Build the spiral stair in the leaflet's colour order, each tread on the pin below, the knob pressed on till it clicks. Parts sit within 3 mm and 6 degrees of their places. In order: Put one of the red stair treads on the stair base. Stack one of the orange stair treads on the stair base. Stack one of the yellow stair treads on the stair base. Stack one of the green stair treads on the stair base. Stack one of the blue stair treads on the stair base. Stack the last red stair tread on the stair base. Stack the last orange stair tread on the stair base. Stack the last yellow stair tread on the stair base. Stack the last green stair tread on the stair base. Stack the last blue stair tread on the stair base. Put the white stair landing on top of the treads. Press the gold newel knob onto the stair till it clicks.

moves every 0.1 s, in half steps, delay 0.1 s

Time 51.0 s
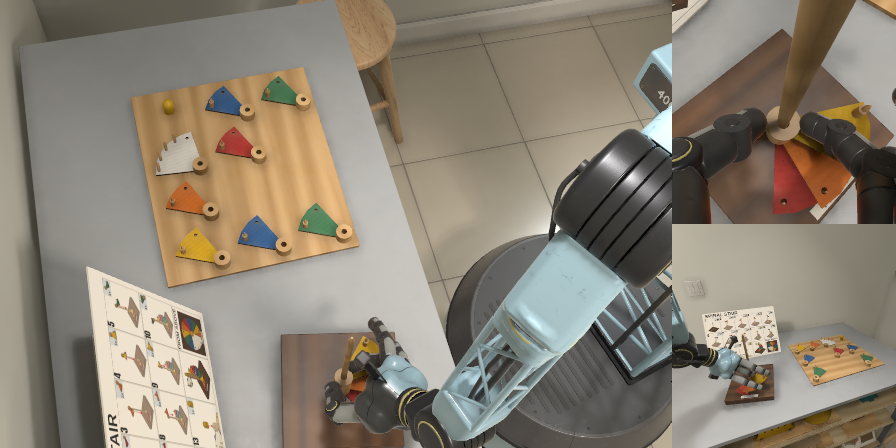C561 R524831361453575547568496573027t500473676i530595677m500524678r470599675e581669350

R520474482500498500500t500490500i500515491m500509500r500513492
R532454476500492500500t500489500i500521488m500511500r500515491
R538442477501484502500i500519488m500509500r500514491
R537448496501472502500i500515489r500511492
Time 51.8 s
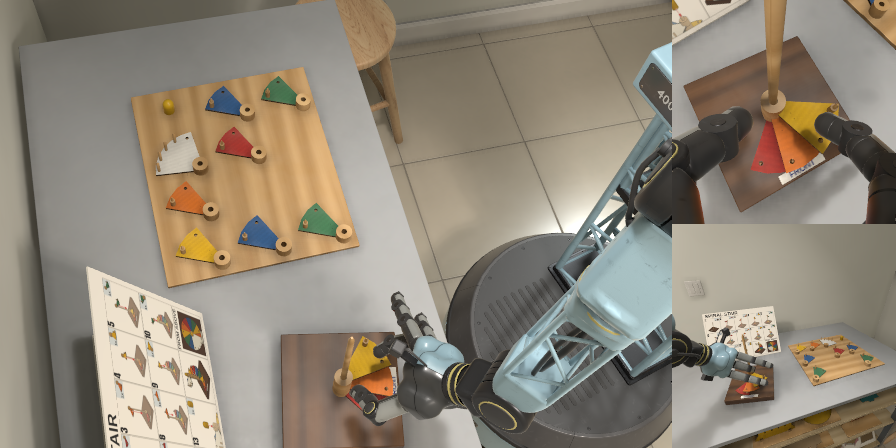C561 R534818361440574529540496592052t500462676i530621660m500537678r470621661e596652345

R504498541500466500500i500504497r500504496e461488537
R501500547500466500500e439494556
R498502551500464500500e435498560
R497504554500462500500
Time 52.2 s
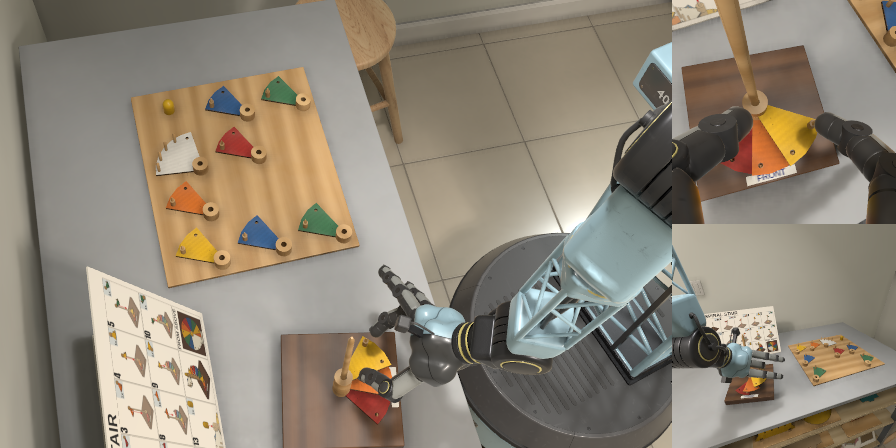C561 R535817370435574514516496599052t500461676i530625657m500537678r470624657e586651354

R496506561498460501500
R492510570498458501500
R491512575498456501500
R490512578498456501500
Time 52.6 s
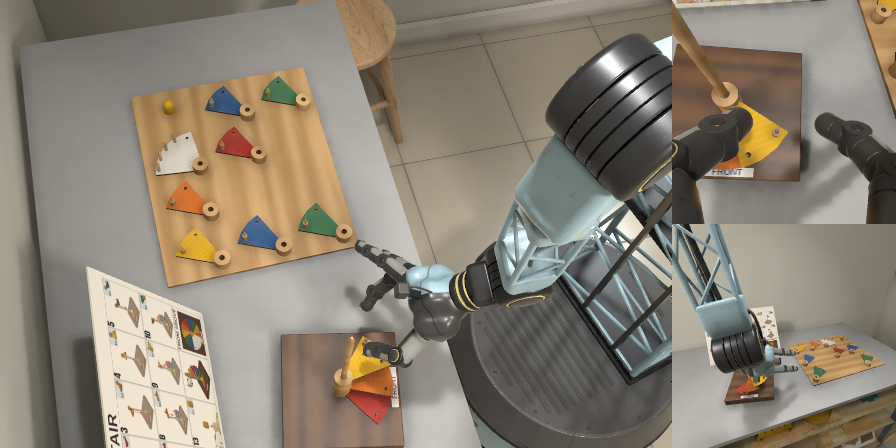C561 R534819383433574494487496599052t500461676i530625657m500537678r470625657e572654369

R487514582498454501500e426532590
R485514583498454501500
R485514583498454501500
R486514585498454501500
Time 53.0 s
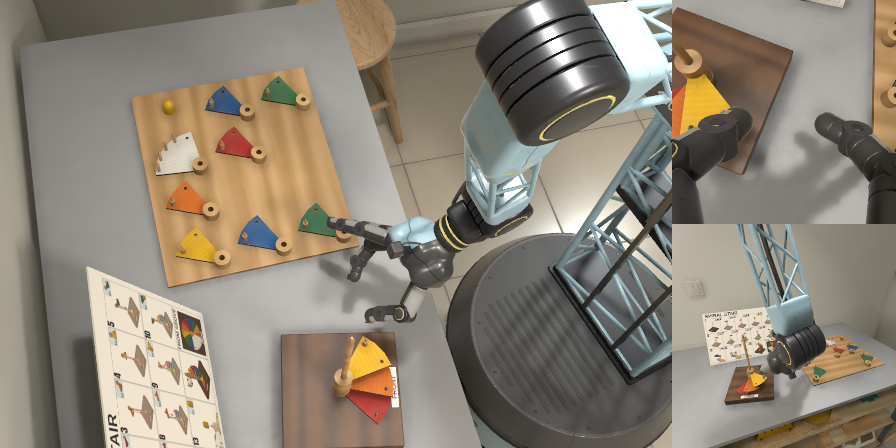C561 R532821397438574476460496591052t500461676i530625657m500537678r470625657e561659382

R484514588498452501500e448532601
R484516588498452501500e454532593
R483514586500452500500e462532591
R483516586500452500500e467532586
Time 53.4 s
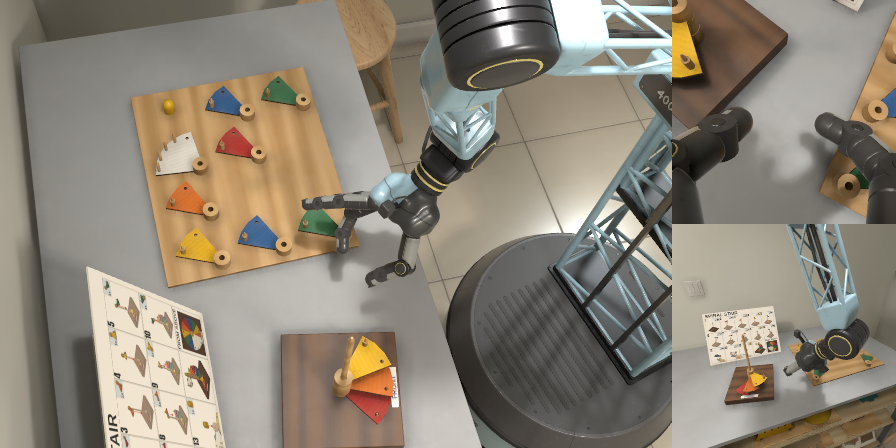C561 R530825415451574454429496570052t500461676i530625657m500537678r470625657e549667406

R480516586500452500500e473536576
R483518582500454500500e476532586
R483518575498456501500
R488524566500464500500
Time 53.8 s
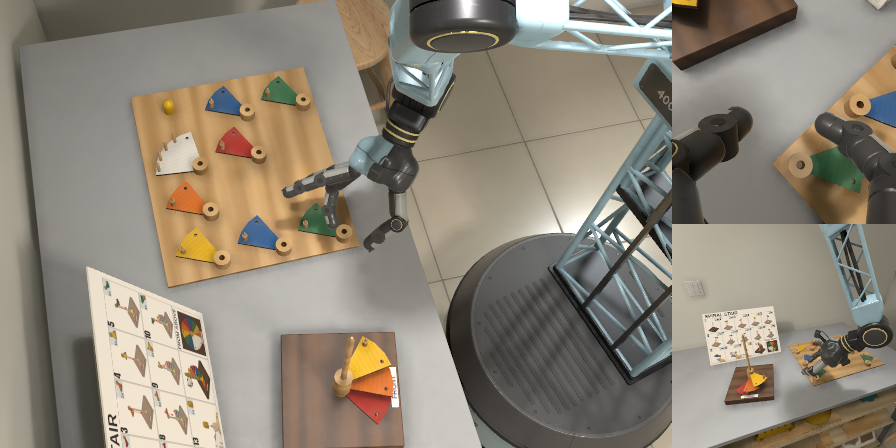C561 R528828430466574442412496547052t500461676i530625656m500537678r470625657e545672418

R489532551499470498500
R493534529500482500500
R498534513
R502524504
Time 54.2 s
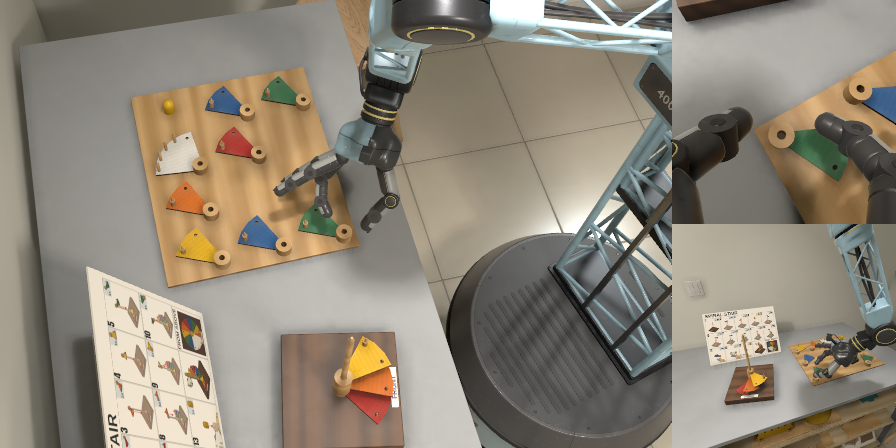C561 R526835439478574436404497529052t500461676i530625656m500537678r470625657e541682428

hold
hold
hold
R500512500t500503500m500497500
R498526501t500505500m500495500
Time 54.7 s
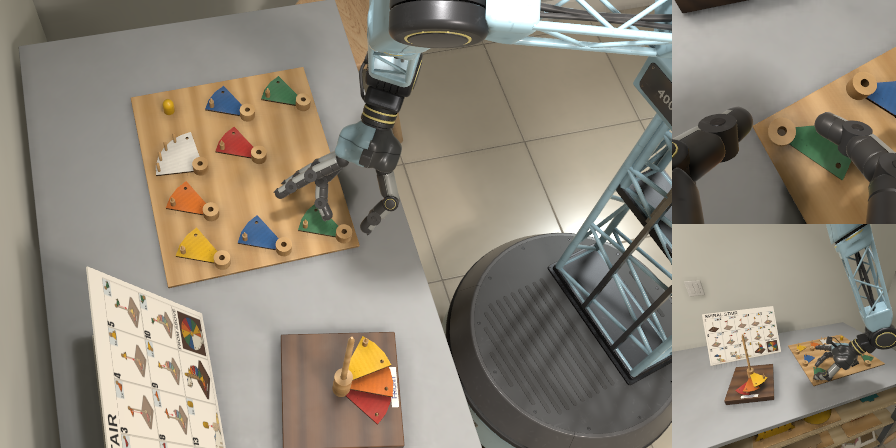C561 R526836439477574437405496530052t500461676i530625656m500537678r470625657e541684429

R498536501t500505500m500495500
R498534501t500505500m500495500
R500532500t500505500m500495500
R500526500t500505500m500495500
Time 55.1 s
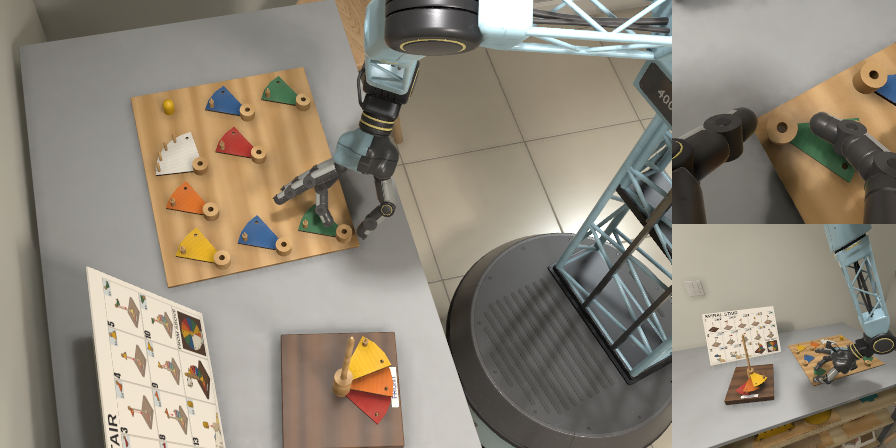C561 R526843439478574437405497530042t500466676i530625656m500531678r470625657e540689430

R500520500t500505500m500495500
R500514500t500505500m500495500
R500506500t500505500m500495500
Rt500505500m500495500
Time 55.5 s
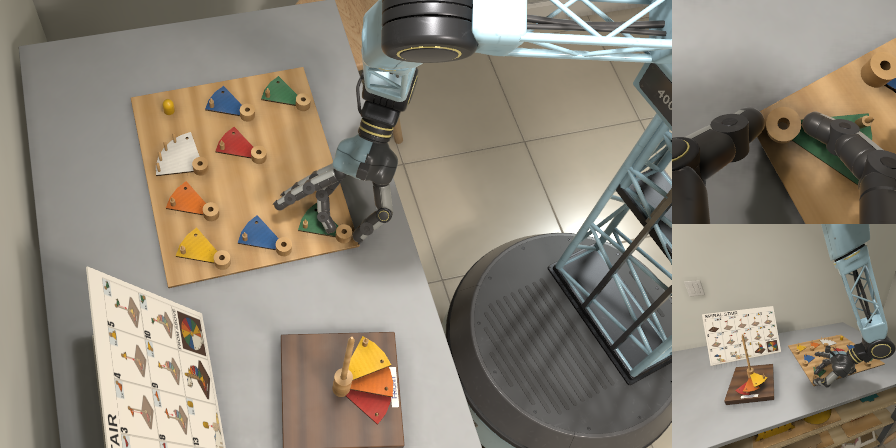C561 R526847439477574437405496530029t500473676i530625656m500525678r470625657e540693431

Rt500505500m500495500
Rt500503499i500499501m500495498r500499501
R500496500t500507497i500494505m500488495r500495505
R500480500t500512495i500493506m500481492r500493506e502486487
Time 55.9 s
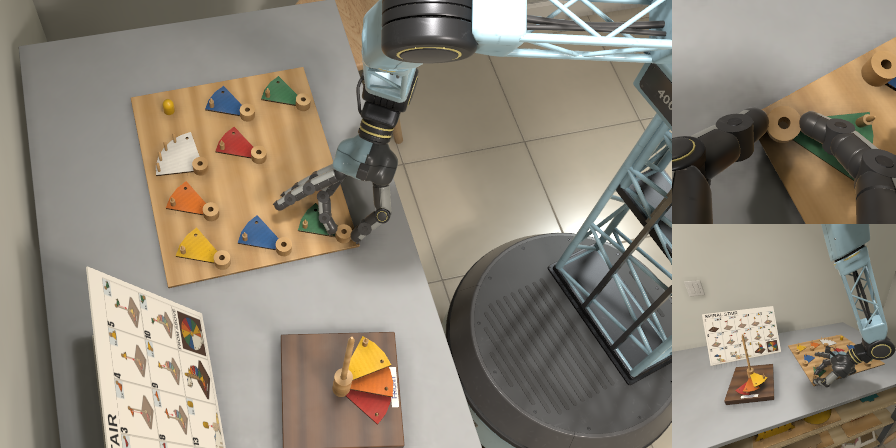C561 R526847439477574437405496530025t500475676i530625657m500523679r470625657e540693431

R502460499t500513495i500492506m500480492r500493506
R500434491500504500500i500492506r500492506
R498416479500512500500i500492506r500492506
R497406456499524498500i500492505r500492506
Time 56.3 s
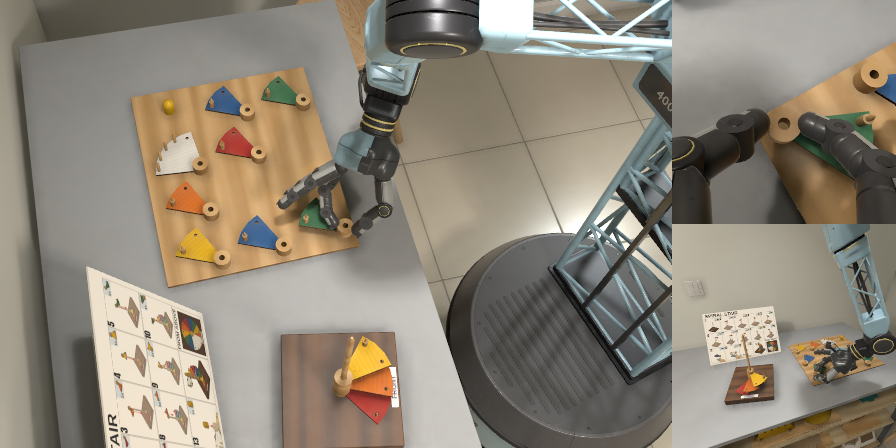C561 R526840439476574437405496531023t500476675i530616664m500522678r470617664e541686428

R497406436499534498500i500492505r500492505e531390447
R494410421500542500500i500492505r500492505e539390434
R494414417500544500500i500492505r500494504e548394429
R495418414500546500500i500492505r500494503e558396426
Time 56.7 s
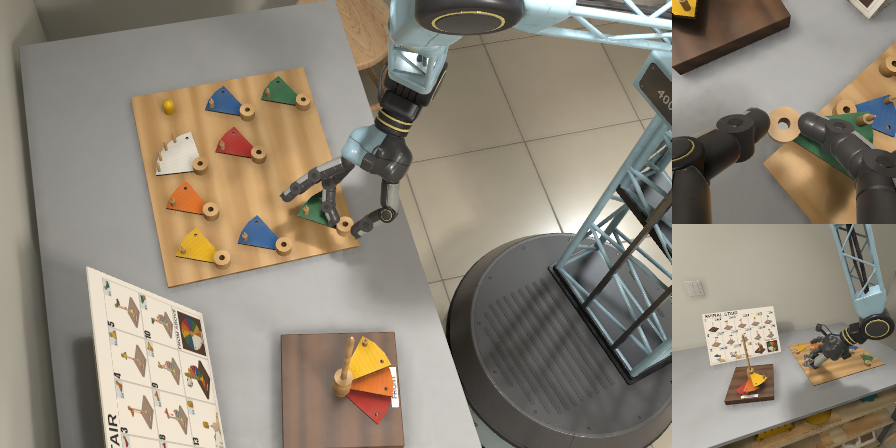C561 R525821427463574444415497552023t500476675i530606670m500522678r470606671e547664418

R495418414500546500500i500492504r500496502e566398424
R494418412500546500500e576400418
R492418413500546500500r500497501e589402416
R491420416500544500500e597408418
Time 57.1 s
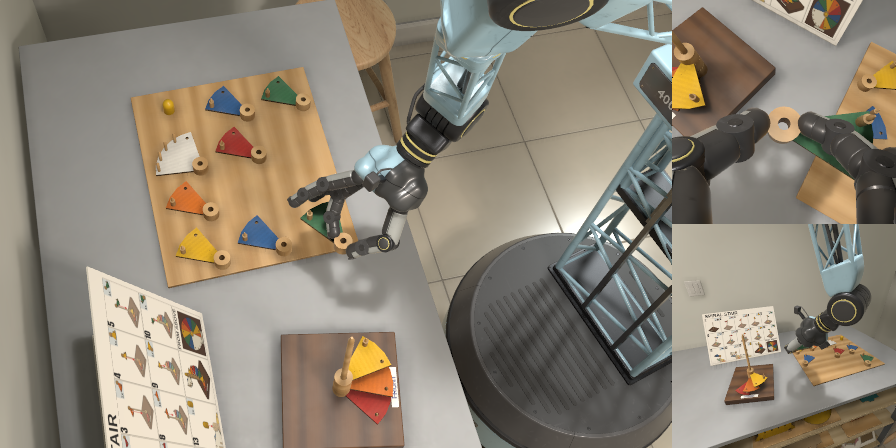C561 R523801408445574461440497580023t500476675i530596676m500522678r470601674e565637398

R490422419501542502500i500499500r500497501e602416420
R492432422501540502500r500496502e601430423
R492440427500536500500e599444426
R492448430500534500500e595456428
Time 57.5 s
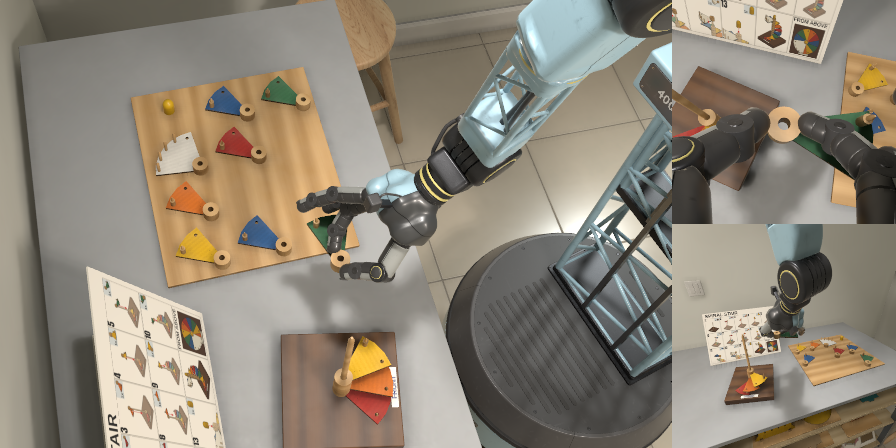C561 R521788394437574477462497593023t500476675i530595676m500522678r470597675e581625387

R491456432503532501500
R492468434503530501500e577482436
R493478436501530502500e562492446
R495492437501528502500e549506447
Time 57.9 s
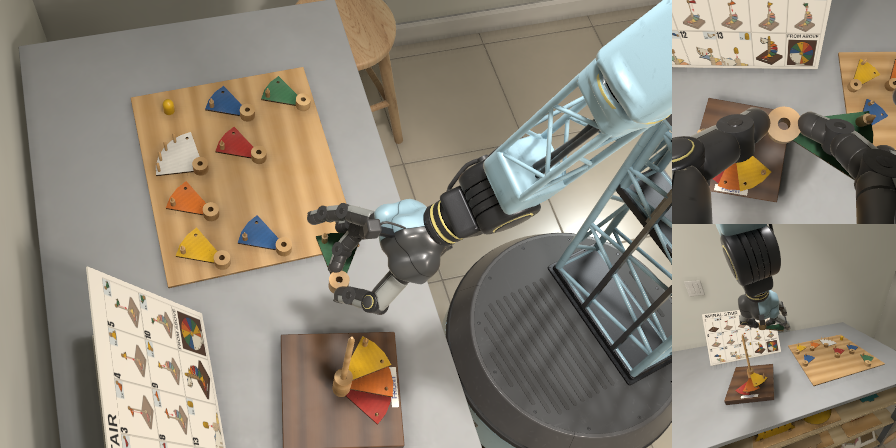C561 R519778379433574493487497599023t500476675i530595676m500522678r470594677e601617372

R496504438502524499500e543516441
R498508446502520499500e539524438
R498508462501514502500e536524444
R499504482e523514467
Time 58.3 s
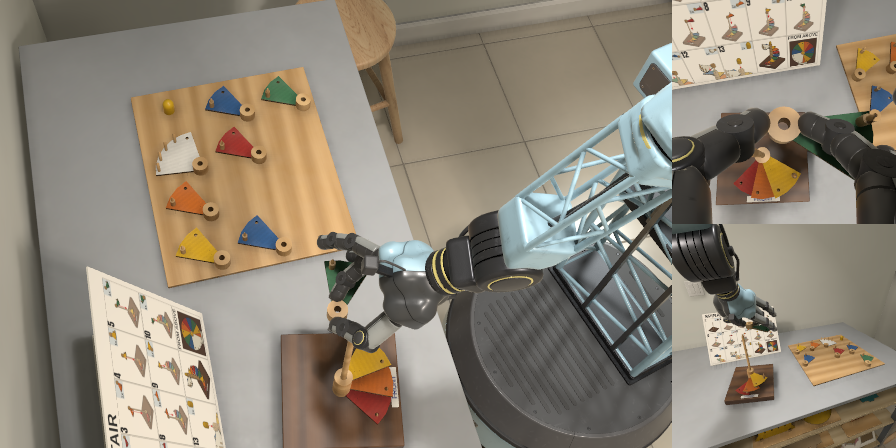C561 R519778367433575505504497600023t500476675i530595676m500522678r470594677e609620361

Re509506488
hold
hold
R513500491500502500500
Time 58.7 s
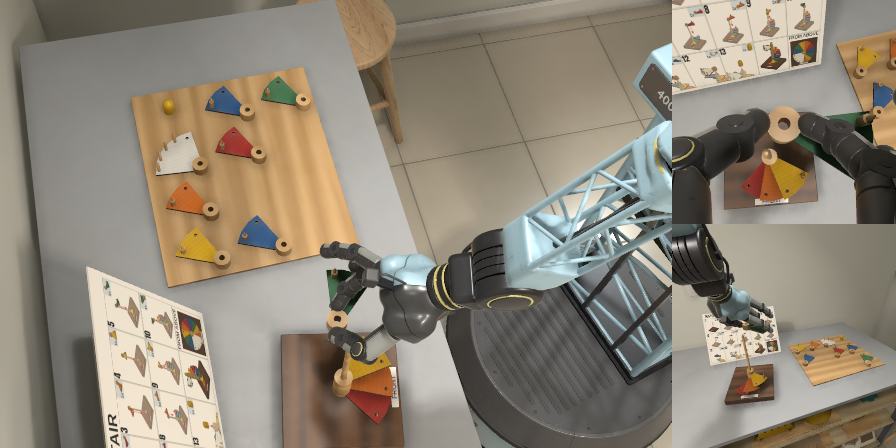C561 R519779366433574506505497600023t500476675i530595676m500522678r470594677e610621359

R527502483
R533502480500502500500
R525504484
R511508492500502500500
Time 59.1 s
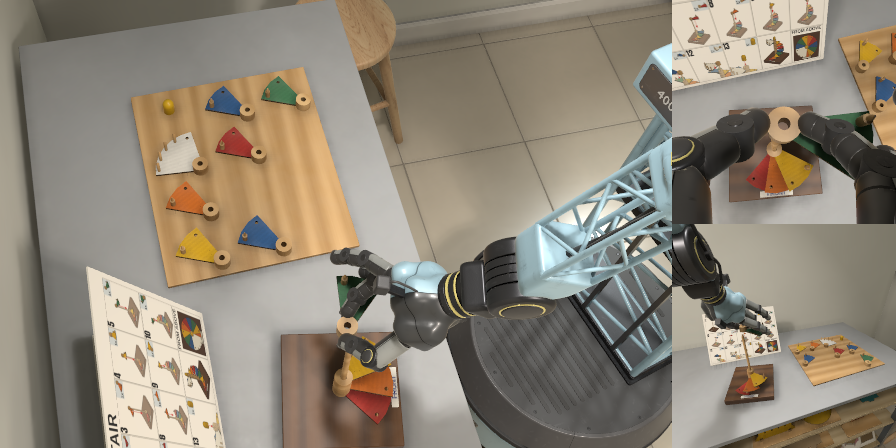C561 R523779363433574506506497600023t500476675i530595676m500522678r470594677e614621357

R504514498
R500516500
R500518500
R500520500
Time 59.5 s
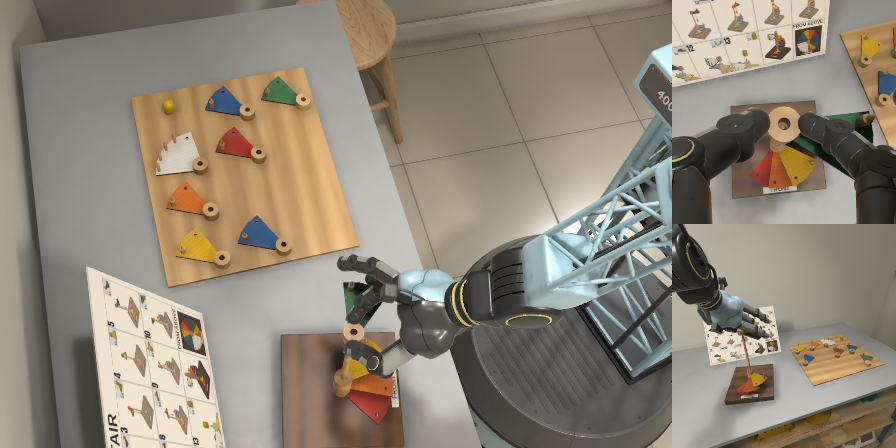C561 R525782362433574507507497600023t500476675i530595676m500522678r470594677e614624354

R500526500
R500534500
R500546500
R501560502
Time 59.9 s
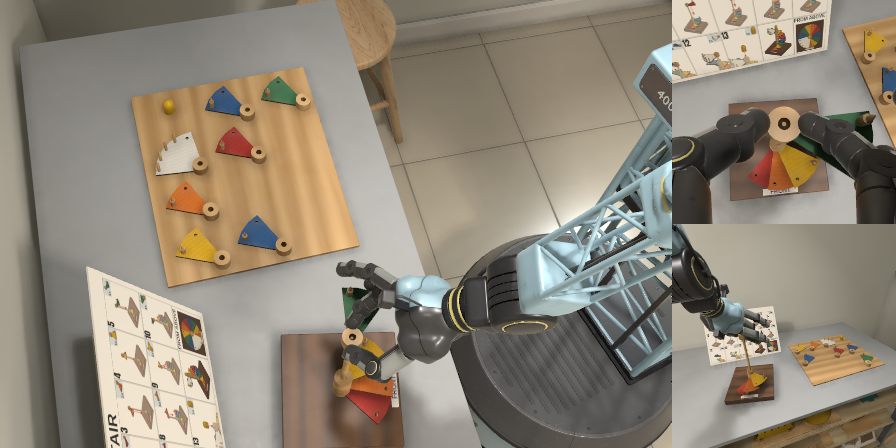C561 R525788362433574507507497600023t500476675i530595676m500522678r470594677e609629352

R501572502
R500580500e461570473
R500582500e464574472
R502580499e464572476
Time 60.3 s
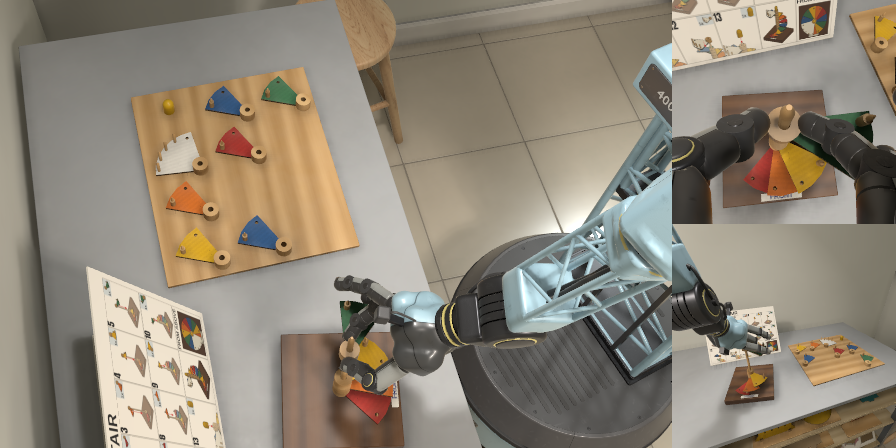C561 R525801362433574507507497600023t500476675i530595676m500522678r470594677e603639348

R502576499500500500500e465568482
R501566502e472560486
R501554502
R502540499
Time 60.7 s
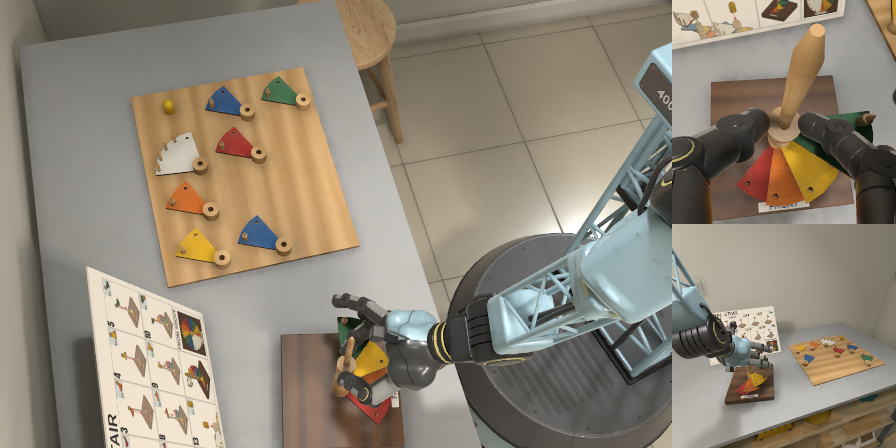C561 R525817362433574508508497600023t500476675i530595676m500522678r470594677e597654344

R500528500
R501516502
hold
hold
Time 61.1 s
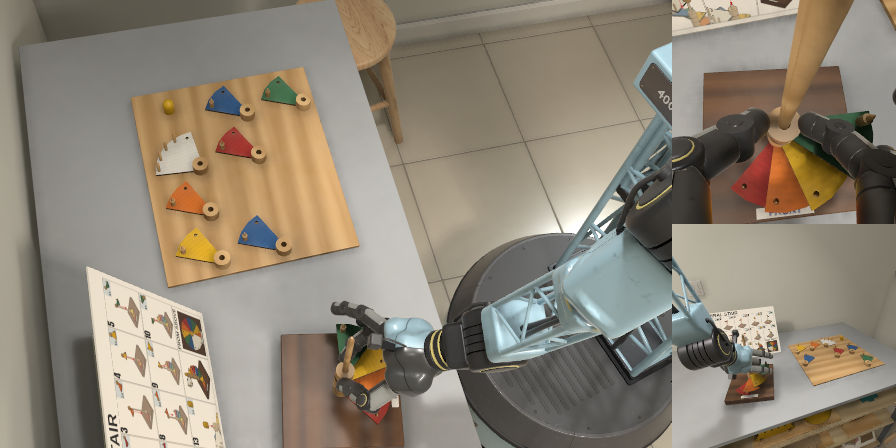C561 R525823362433574507507497600023t500476675i530595676m500522678r470594677e594660343

hold
R500502500
R502506499
R502508499
R500510500
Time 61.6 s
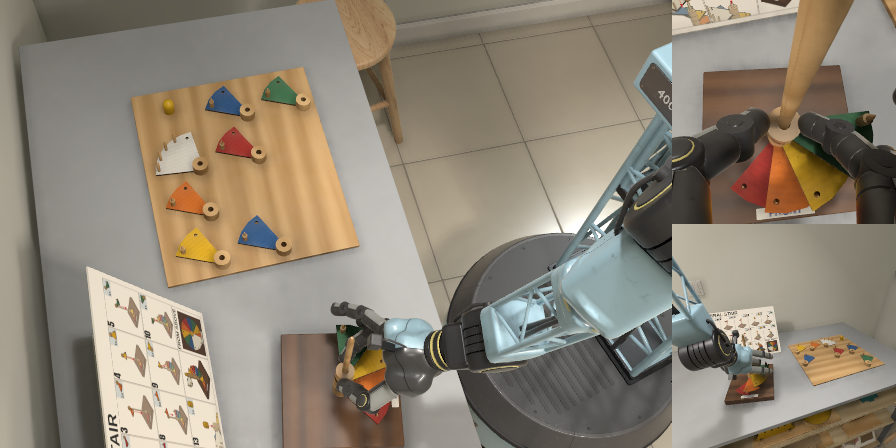C561 R525824362433574507507497600023t500476675i530595676m500522678r470594677e594661343

R500510500
R500510500500502500500
R502508499
R502508499
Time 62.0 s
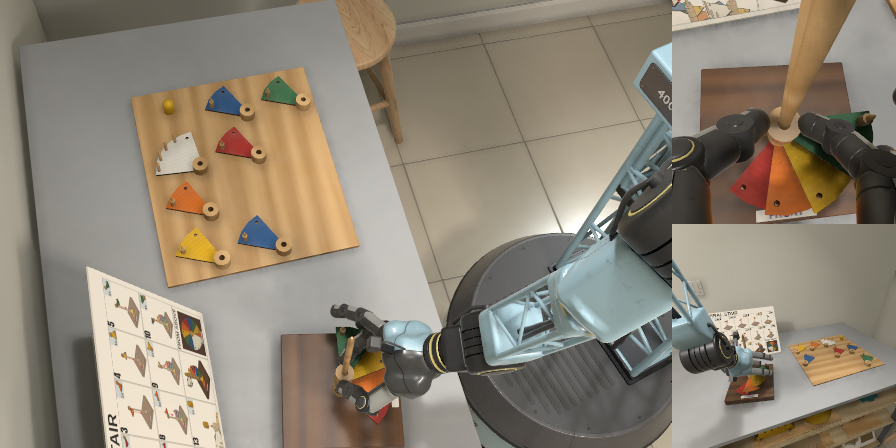C561 R525826362433574508508497600023t500476675i530595676m500522678r470594677e593663342

R500508500
hold
R500500500
hold
